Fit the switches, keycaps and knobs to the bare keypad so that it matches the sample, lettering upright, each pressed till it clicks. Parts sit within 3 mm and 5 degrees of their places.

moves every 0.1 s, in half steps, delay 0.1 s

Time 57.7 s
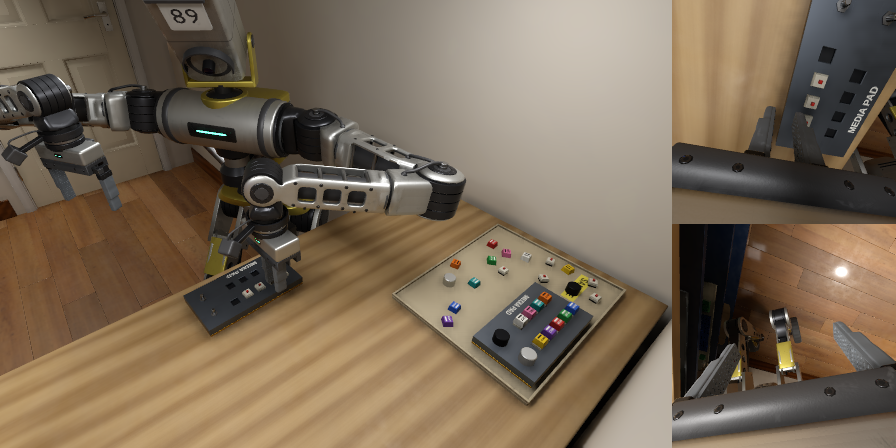C537 R377612415500600500405500532110e318576452 L480634380500600499435500576022e552589401

L629502518502502499500
L629500518500502500500
L628500517500502500500e539488642
L629500516
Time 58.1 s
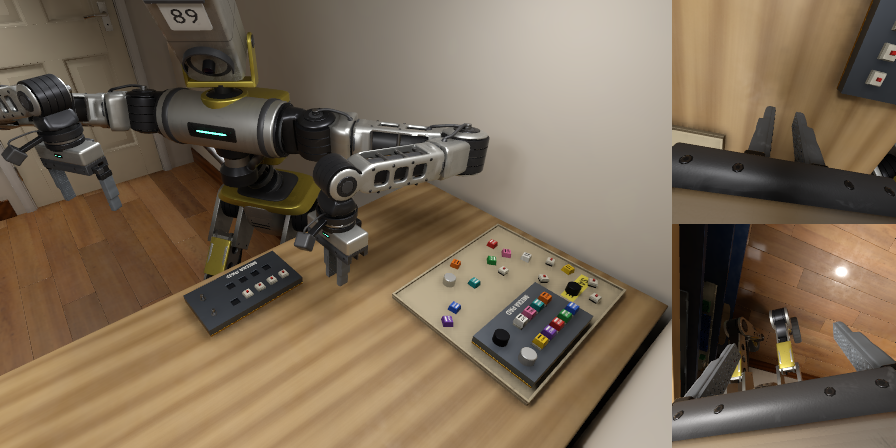C537 R377612415500600500405500532110e318576452 L512634384500600500437500577022e565585433

L629500516502502499500
L630500517
L630500517499502498500
L630500517499502498500e489498566
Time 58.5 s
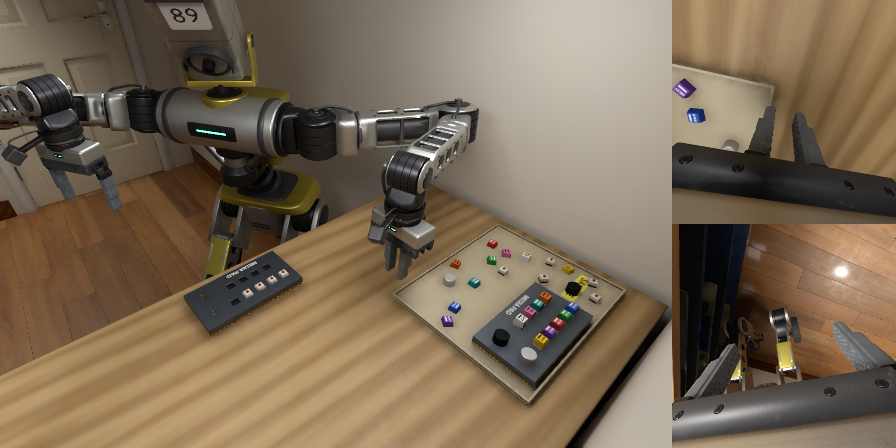C537 R377612415500600500405500532110e318576452 L541634388499600500437500578022e565583456

L629500516e491506546
L629500516502502499500e494506531
L626500515502504499500
L618502515
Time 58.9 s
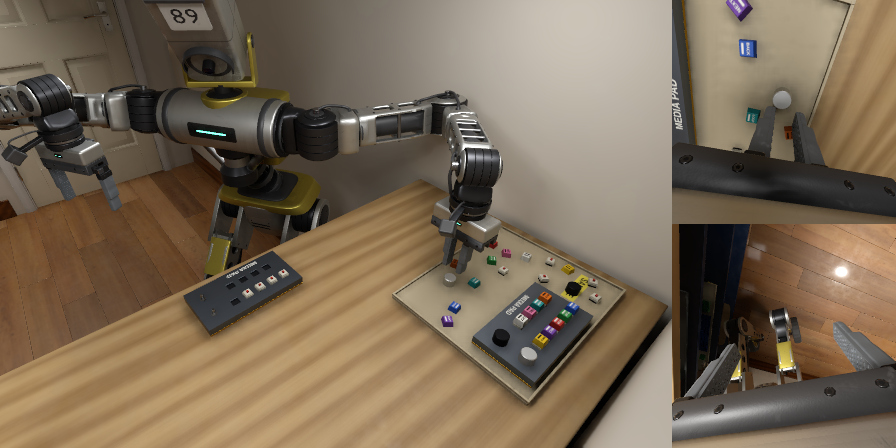C537 R377612415500600500405500532110e318576452 L566634392499600500438499579022e563583464

L601502513
L568506507
L534510501e502510493
L512510498e500510500
